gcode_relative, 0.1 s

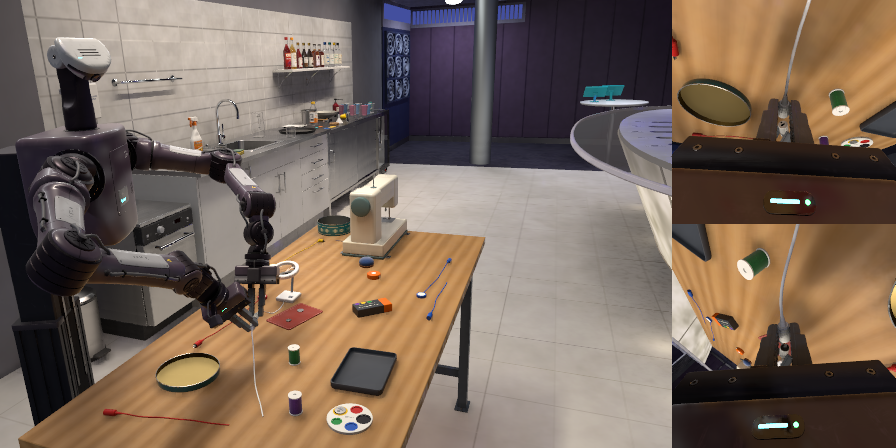R 431 -145 905, 53 37 -77, -83 1 -56, 13. L 444 -81 906, -8 -39 -92, 98 -20 0, 13. Base. Camera 540 -1390 1531, 9 95 -29, 99 -10 -3

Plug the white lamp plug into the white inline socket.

T1 G91 G1 X5.0 Y0.5 Z-0.7 A0.3 B-5.6 C1.1 S0.0
T2 G91 G1 X4.0 Y-0.3 Z-0.2 A0.2 B3.6 C2.6 S0.2
